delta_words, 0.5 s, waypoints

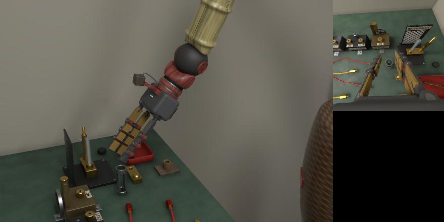R -100 526 915, -59 76 -26, -39 1 92, 42. Camera 654, 1 42 91, 100 -1 0

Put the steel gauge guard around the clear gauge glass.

R left 1 down 48 tipaway 0 close 20
